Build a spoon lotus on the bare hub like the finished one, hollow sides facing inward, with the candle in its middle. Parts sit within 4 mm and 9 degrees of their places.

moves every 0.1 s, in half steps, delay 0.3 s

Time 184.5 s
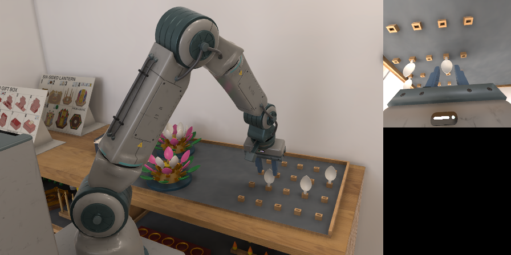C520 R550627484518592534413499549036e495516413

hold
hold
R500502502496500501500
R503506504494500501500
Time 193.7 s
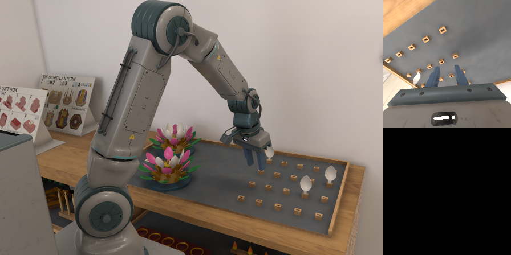C520 R541622484520596518437498578036e484511421

R579514467507474494500
R552514483505484497500
R527514494502492498500
R510512500500496498500
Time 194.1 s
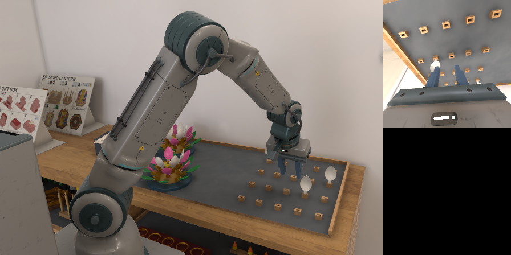C520 R567625473519593530417499556036e500519408

R503510504
hold
hold
R500500500
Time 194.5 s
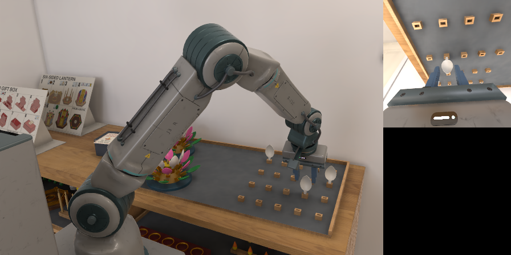C520 R574627471518592534413499549036e507524404

hold
hold
hold
R500502502498500502500
R503506504496500503500
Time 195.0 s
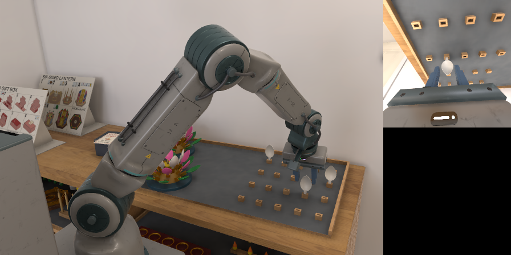C520 R575628471518592534413499549036e507524405

R504514507495500503500
R504520509495500503500
R504522509495500503500
R504522507
R503516505
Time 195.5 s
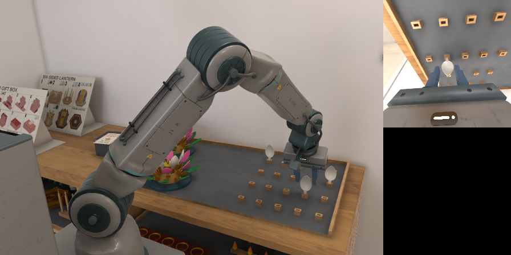C520 R575629471517593532413499549036e508526406

R503510504
hold
hold
R500500500500500500496
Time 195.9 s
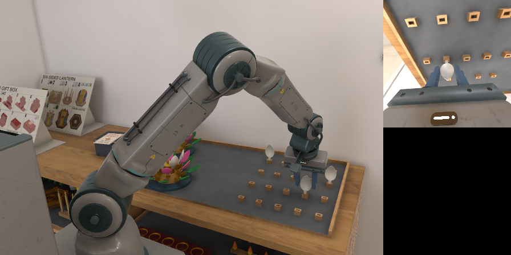C520 R576634473515594530413499549036e511528409

hold
hold
R500500500500500500496
hold
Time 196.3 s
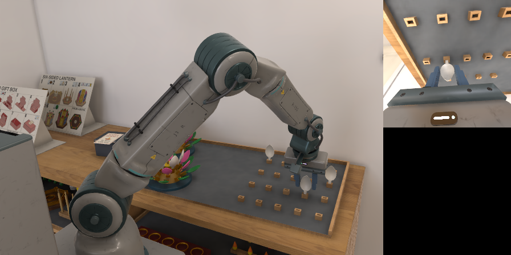C520 R576635474515594530413499549036e511528410

hold
R500500500500500500496
hold
R500500500500500500496
hold
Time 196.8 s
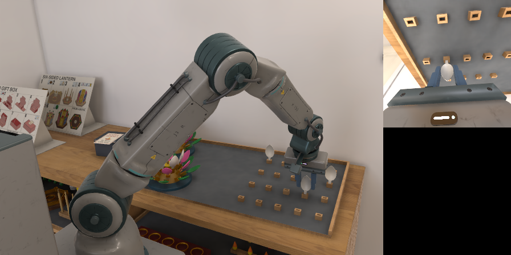C520 R576635474515594530413499549030e511529410

R500500500500500500496
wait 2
R500480500500500500496
R500460500
R498446498
R496448501
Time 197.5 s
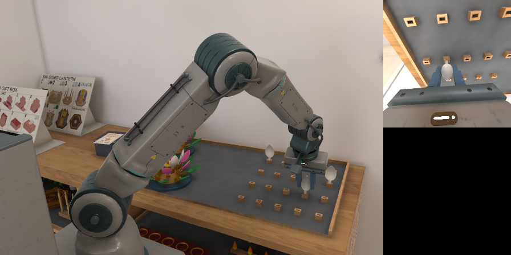C520 R576635474515594530413499549027e511529410

R495462503
R485480507498500500500
R461482520496500503500
R434472534495500503500
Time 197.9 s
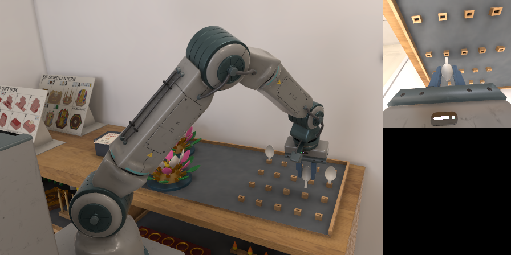C520 R576626473515594530413499549026e507525408

R407462546495500503500e443462522
R393458553493500504500e435460524
R385460557491500504500
R382462559491500506500
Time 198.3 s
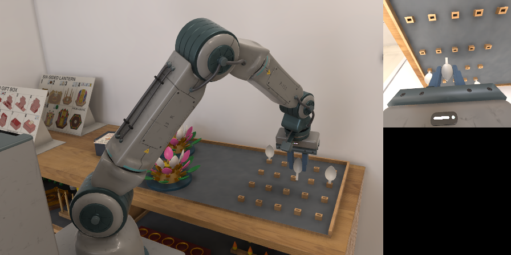C520 R570621476514595528413498549026e501520411

R384468559493500506500
R386472559493498506500
R384476559491498506500
R384478559491500506500
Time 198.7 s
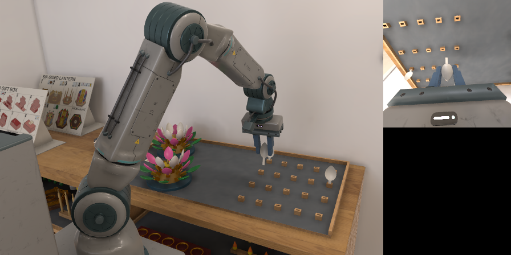C520 R548612488512597522413500549026e487512417

R383484557493500506500
R383488557493500504500
R384494559493500504500e486504532
R384500559493498506500
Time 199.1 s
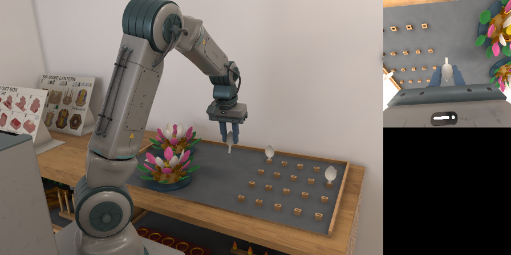C520 R520606502508598516413499549026e477509423

R391512555493498506500
R398524552493500506500
R422546539495500503500
R450560525
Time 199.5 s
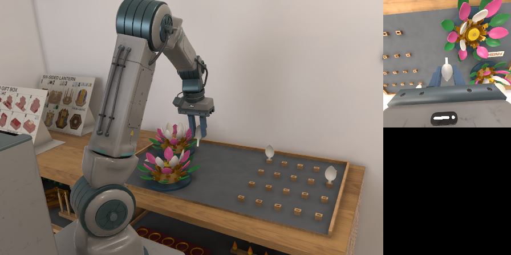C520 R498604513506599511413500549026e473509430

R474552512500500502500
R488534502500500502500
R499518496
R499510496
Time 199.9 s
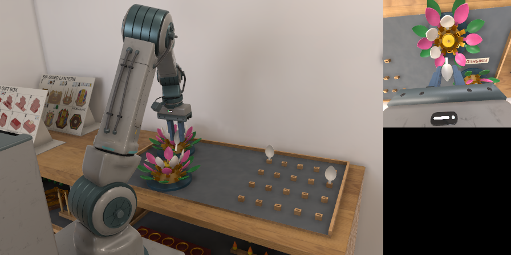C520 R478613522503600506412500548026e473513441

R500506498
R500504498
hold
hold
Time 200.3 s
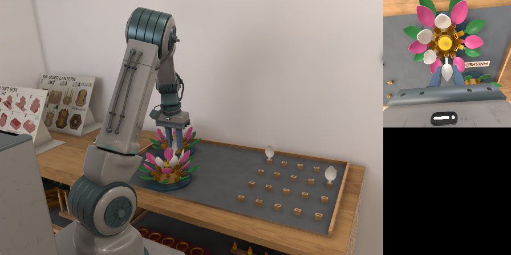C520 R477618523502600506412499548026e474514443

R500500500
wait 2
R498504500
R498508500498498502500
R498510498
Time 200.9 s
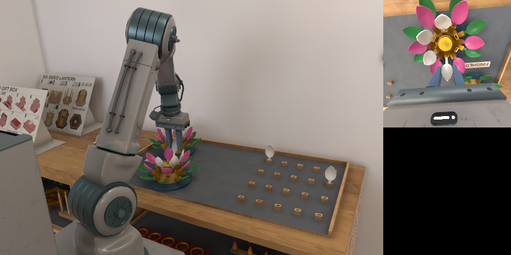C520 R477619522502600506412499548026e474515443

R499512496
R496514493
R497516495
R497514495
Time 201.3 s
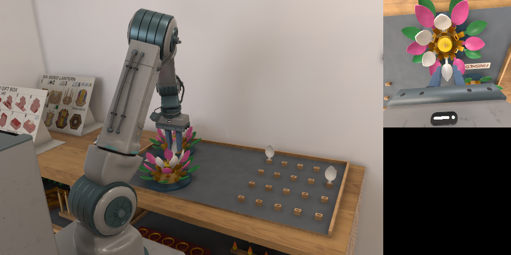C520 R476620522501600505412499547026e475515444

R497512495
hold
R500502500
hold
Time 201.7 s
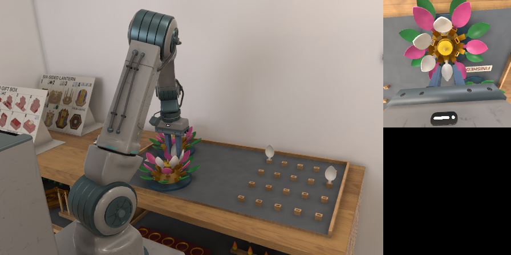C520 R476624521501600505412499547026e475515444

hold
R500500500500500500510
hold
hold
hold
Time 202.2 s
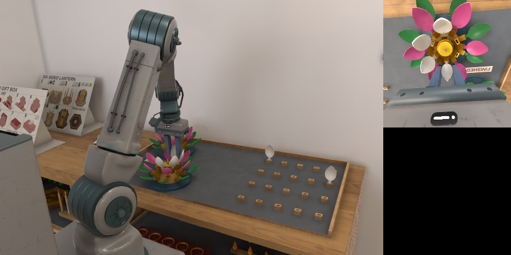C520 R475624521501600505412499547026e475516445

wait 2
R500482498
R500462498
R499452496
R501456496
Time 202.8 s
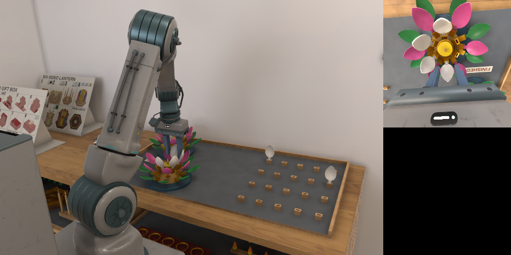C520 R475624521501600505412499547036e475516445

R505472497
R517492494
R541504489504500497500e516498487
R567506480505500497500
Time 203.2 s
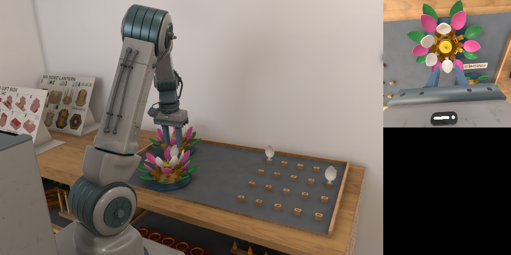C520 R475615520501600505412499547036e472513440

R594508472507500496500
R611510466507500496500
R621512464507502494500
R623512464507502494500
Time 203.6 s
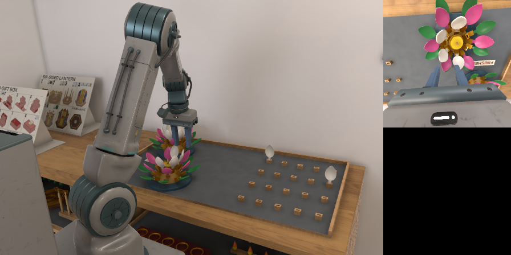C520 R486615517503600508412499547036e475512437

R621510464509500494500
R621510464509500494500
R623510462509502494500e551518471
R623512464509502496500
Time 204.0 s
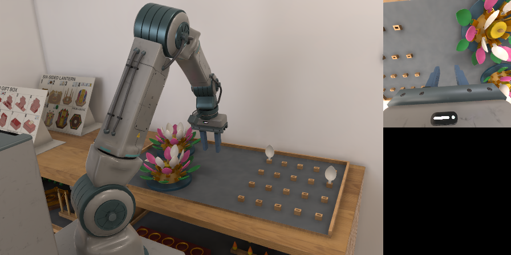C520 R511618510506599514412499548036e481513432

R621510462509500496500
R619510465507500494500
R619510465507502494500
R621510464509502494500
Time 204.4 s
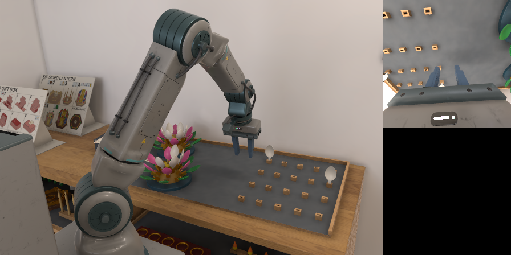C520 R537620502509597520413498548036e492516425

R623510462509502494500
R621510462509500494500
R619510465509500494500
R617510465507502494500e560558473
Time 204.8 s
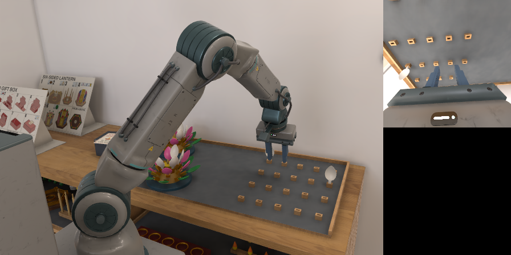C520 R563622494513596526413499549036e503523420

R604512470507502494500
R583514478
R553514489504500497500
R528514496
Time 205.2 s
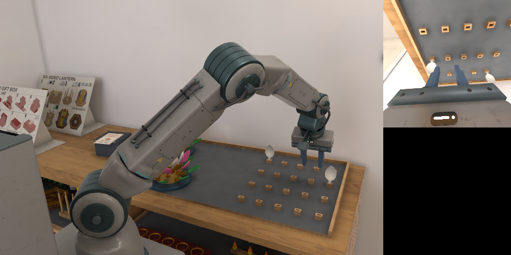C520 R588625487516594531413499549036e516534414

R512510500
R505506503
R501506504
hold
